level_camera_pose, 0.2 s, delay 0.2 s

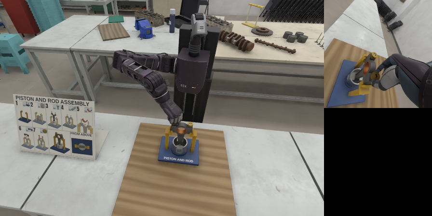R 49 559 520, -1 100 1, 80 1 -61, 9, tips 12 24 104, 14 55 105, 6 37 60, -8 34 54, -18 33 48. Base. Camera 789, 0 68 74, 100 0 0
R512640380499600501580501439009t500500500i500500500m500500500r500500500l500500500 B500500500

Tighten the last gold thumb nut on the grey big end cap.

R512640380500600500506501400000t502511497i501488497m500500497r500500497l501501497
